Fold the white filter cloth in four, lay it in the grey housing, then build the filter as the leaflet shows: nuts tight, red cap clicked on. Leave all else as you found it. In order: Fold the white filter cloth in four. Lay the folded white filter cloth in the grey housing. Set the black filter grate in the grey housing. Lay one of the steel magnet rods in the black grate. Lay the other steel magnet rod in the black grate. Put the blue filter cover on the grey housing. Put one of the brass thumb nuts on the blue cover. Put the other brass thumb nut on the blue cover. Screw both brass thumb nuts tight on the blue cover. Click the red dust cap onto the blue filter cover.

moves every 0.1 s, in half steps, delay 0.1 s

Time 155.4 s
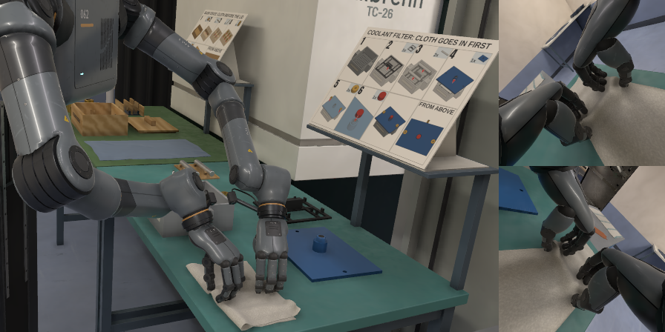C516 R502638497500600500582500442027t516523624i525567624m506566625r486566621e438563436 L523638508500600499489501599023t517474624i525434626m506434625r486437621e484545598

Rt500506500i500496500m500494500r500496500 L502508506t500495500i499507499m500505500r501506500
Rt500505500i500496500m500494499r500496500 Lt500495500i500502499m500505500r501506499
Rt500506500i500496500m500498499r500496500 Lt500495500m500506500r501506499
Rt500506500i500495500r500496500 Lt500494500m500506500r501506500
Rt500506500i500495500r500496500 Lt500494500m500506500
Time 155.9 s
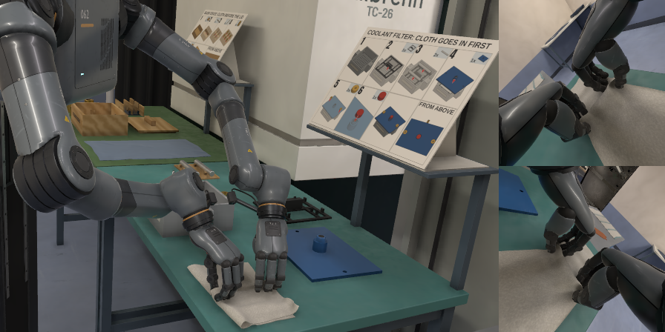C516 R502638497500600500582500442014t516531624i525561625m506561625r486559621e439563436 L523638508500600499489501599009t517466624i525439625m506442625r487447621e484545598

Rt500506500i500495500r500495500 Lt500494499m500501499r500504500
Rt500506500i500495500r500495500 Lt500494499
Rt500506500i499494500r500495500 Lt500494500
Rt501507499i499494499r500495500 Lr500501500
Rt501505499i499492498r500495500 Lt500495500
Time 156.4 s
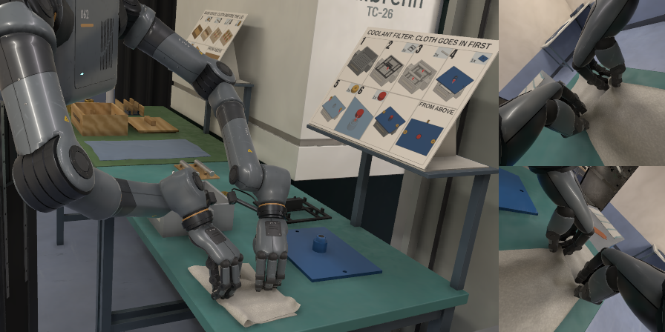C516 R502638497500600500582500442005t516537625i524555626m506561624r487552621e439563436 L523638509500600500489500599003t516460624i525439625m506443624r487452621e484545598

Rt501511497m500498500r500499500 Lt502486495i499508498m500504499r500495500
Rt503523491i499486494m500494498 Lt504474488i499515495m500509497r500496500
Rt505535483i498479490m500491496r500501500 Lt505465481i498521492m500512495
R500506498t506537481i498477489m500491496 Lt505466481
hold
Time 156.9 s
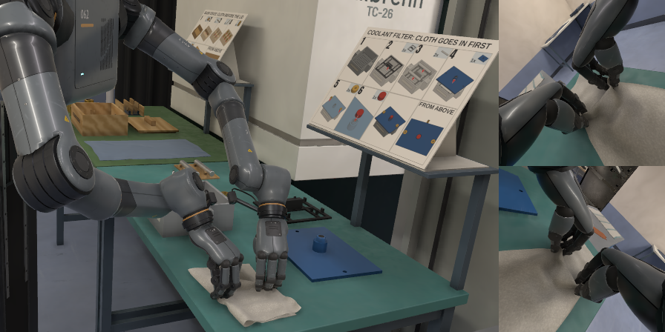C516 R502638497500600500582500442000t516540624i524554625m506558624r487550621e439563436 L523638508500600500489500599000t517457624i525440625m506443625r487448621e484545598

Rt506535482
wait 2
Rr500499500
hold
R498502498 L500502502500498500500
R500476496500496502500 L500476504500496500500
R502446496500492502500 L500444504502492500500
R504418496500490500500e508470469 L500414506502488500500
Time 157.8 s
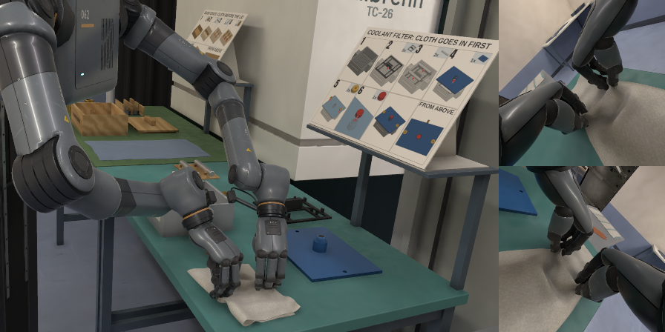C516 R502634496500600500583500444000t515541624i524555626m506558624r487549621e438562433 L523635509500600500487500599000t517456624i525440625m506443625r487448621e484543602

R502404496500488500500e511464465 L497400508500486500500
R508398495498484502500e511460465 L499396510500484500500
R516400497498478502500e514458469 L503398514500480500500
R526406498500472500500e518452468 L511404517500472500500
R532414501500468500500e520448470 L514414523500466502500
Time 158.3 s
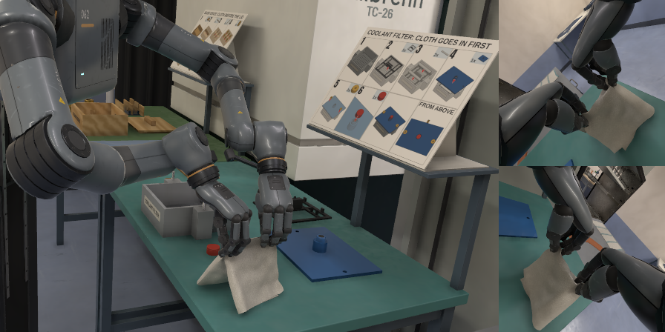C516 R504611496499600500589500455000t515541624i524555626m506558624r487549621e441553426 L523611511500600500473500596000t516456623i525440625m506443625r487448621e484535612

R537424505500466502500 L514424527500464502500
R537434509500464502500 L514434529500464500500
R537442513500464500500 L515442531502464500500
R537450515500466500500 L515450531502466500500
R533462513500472500500 L512462527500472500500
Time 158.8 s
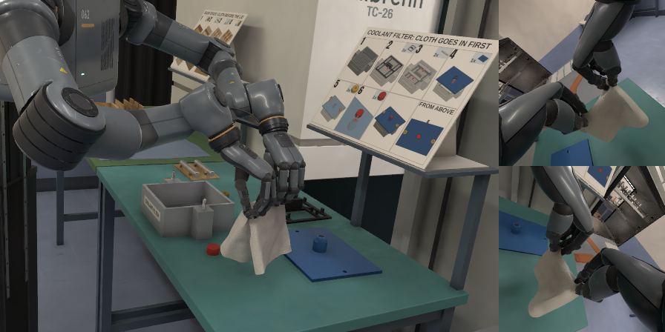C516 R515589498499600500599501489000t515541624i524554626m506558624r487549621e447539420 L527589519500600500441500581000t516456623i525439625m506443625r487448621e480530623

R525472510500478500500 L508472521500480500500
R514486505500488500500 L505484512500488500500
hold
R500502498
L500500500
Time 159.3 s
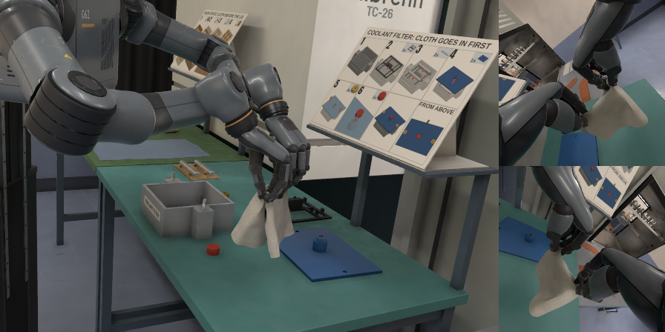C516 R519584500499600500600501503000t515541624i524554626m506558624r487549621e449536420 L528584522500600500431500572000t516456623i525439625m506443625r487448621e479529624

hold
hold
B500500503
B500500511
B500500524
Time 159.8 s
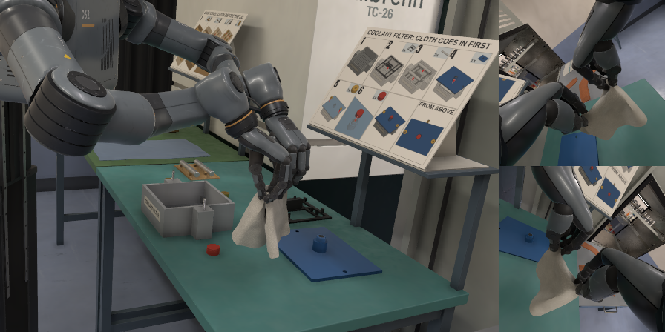C516 R519584500499600500600501503000t515541624i524554626m506558624r487549621e449536420 L528584522500600500431500572000t516456623i525439625m506443625r487448621e479529624

R500500502 L500500504 B500500537
B500500548
R500500504 L498500506 B500500557
L498500504 B500500564
R498500502 B500500571
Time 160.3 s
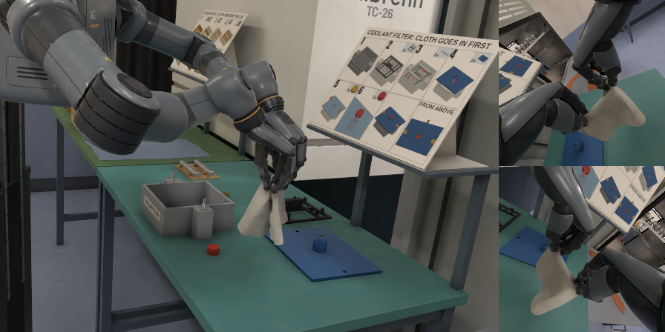C516 R523584518499600500599501517000t515541623i524554626m506558624r487549621e465536429 L528584542500600500421500561000t516455623i525439625m506443625r487448621e465529636

L500500502 B500500575
B500500578
R500500500500498500500 B500500579
L498498502 B500500578
B500500574
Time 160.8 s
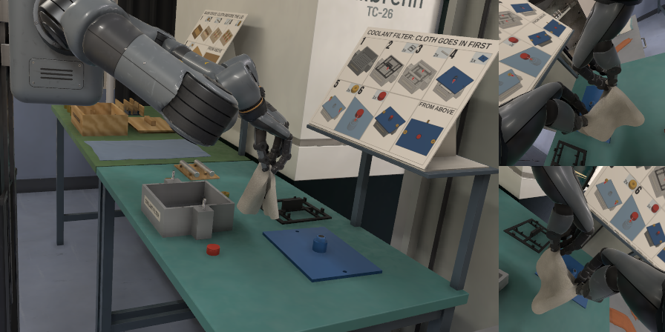C516 R521584558499600500588501547000t514542623i524554626m506558624r487549621e495537458 L519584582500600500406500535000t516455623i525439625m506443625r487448621e427529653

B500500568
B500500561
R500500496 B500500552
L500500498 B500500542
R502500496 B500500531
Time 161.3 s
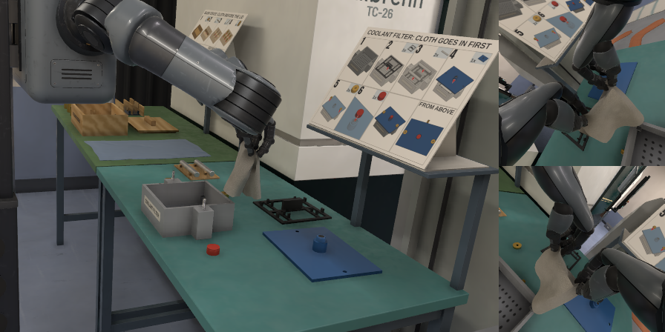C516 R512584584499600500576501565000t514542623i524554626m506558624r487549621e507537477 L505584608500600500401500514000t516455623i525439625m506443625r487448621e403529657

R502500496500502500500 L502500498 B500500519
R502500496
R504500494 L502500498
hold
hold
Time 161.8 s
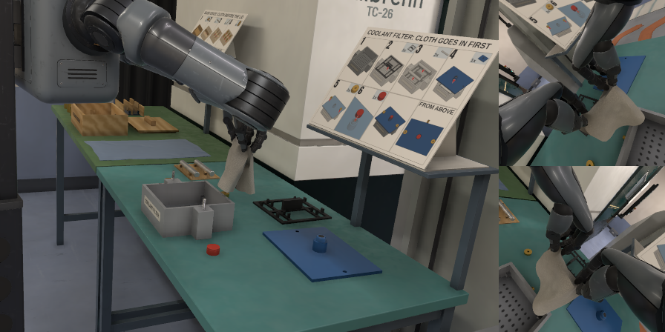C516 R509584591499600500572501569000t514542623i524554626m506558624r487549621e510536484 L500584614500600500400500507000t516455623i525439625m506443625r487448621e396529657

hold
hold
R500500500 L500500500
hold
hold
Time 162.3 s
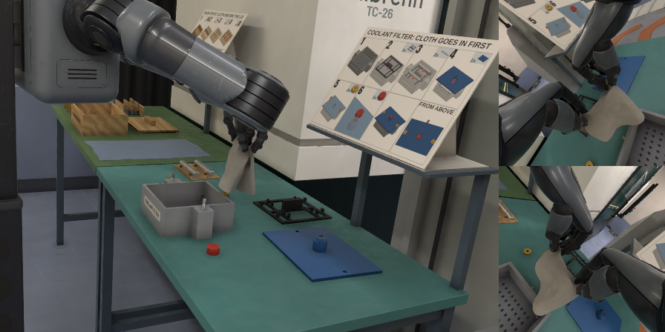C516 R509584591499600500573501569000t514542623i524554626m506558624r487549621e510536484 L500584614500600500400500507000t516455623i525439625m506443625r487448621e396530657

hold
hold
hold
hold
hold
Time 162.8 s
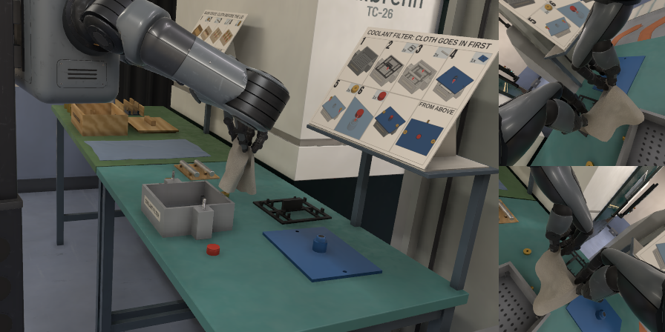C516 R509584591499600500573501569000t514542623i524554626m506558624r487549621e510536484 L501584614500600500400500507000t516455623i525439625m506443625r487448621e396530657

hold
hold
hold
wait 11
R518510523500490500500 L514510521500496500500
R532526546500482498500 L524526542500492500500
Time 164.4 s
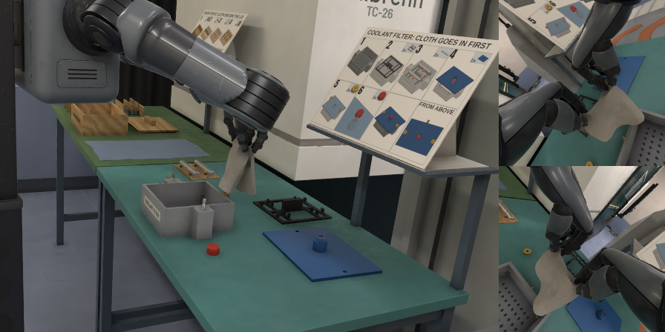C516 R510585593499600500571501571000t514542623i524554626m506559624r487549621e510537485 L501585615500600500400500506000t516455623i525439625m506443625r487448621e396530657

R524550552500478498500 L512550547500488500500
R502566544502478500500 L487568539500486500500
R463564511502486500500 L454566508500490500500
R430554476e481532484 L426556476
R414550455e478532472 L414548457
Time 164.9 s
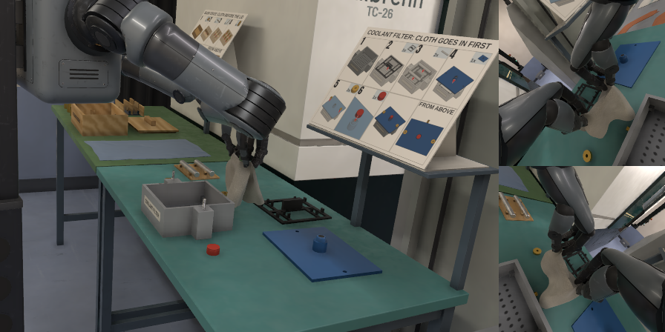C516 R506600599500600500560500580000t514542623i524554625m506559624r487549621e508543489 L495600620499600499400499498000t516455623i525439625m506443625r487448621e389537655

R414546453500498500500e475534470 L414546455
R420542458e476532476 L423542460500500502500
R429538464496500502500e478526482 L429538466500500504500
R431534465494500504500 L431532465500500506500
R431530463494500504500 L431530465501500508500
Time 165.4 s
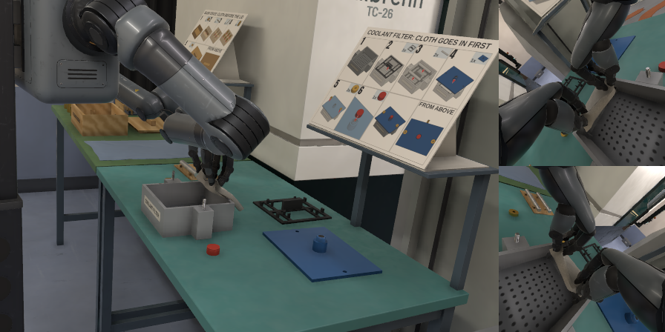C516 R487610589499600499560502580000t514542623i524554626m506559624r487549621e503550484 L476610610498600500400498498000t516455623i525439625m506443625r487448621e376542653

R435530465494500504500 L437532467501500508500e471508492
R445534470494500504500 L445534470500500506500
R466544483 L464544483
R483552491e488514501 L483552493498500504500
R496550498 L496550498
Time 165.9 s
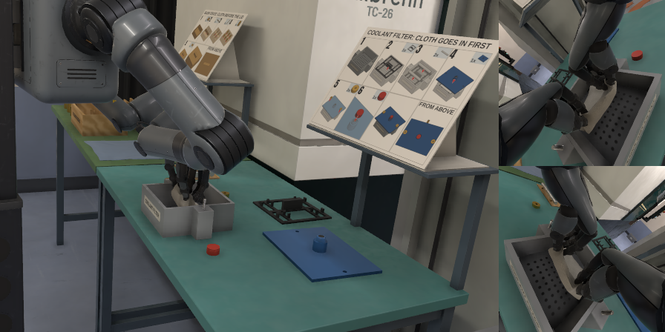C516 R473620582496600495560507580000t514542623i524554625m506559624r487549621e496557481 L462620602494600500400494498000t516455623i525439625m506443625r487448621e368546650

R500544500 L502544500500500500500
R502526500 L502526500
hold
hold
R502500500
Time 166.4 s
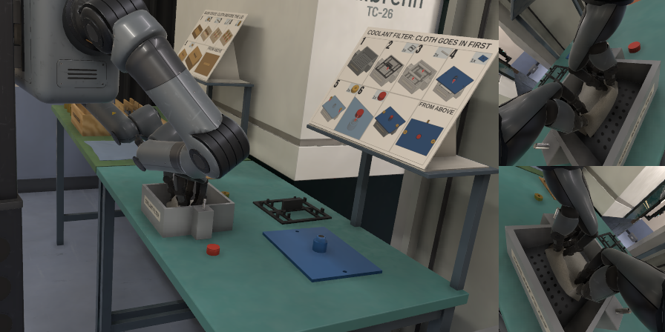C516 R472627582496600495560507580000t514542623i524554625m506559624r487549621e495559482 L462627602493600500400493498000t516455623i525440625m506443625r487448621e368550648

hold
hold
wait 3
Rt507530485i498480491m500492497r500502500 Lt505472485i499518492m500510495r500499500
Rt505514493i499491495m500497498r499507500 Lt503489494i499510496m500503497r499494500
Rt504495499i500505499m500503500r499511500 Lt501508499i500500499m500496499r499490500
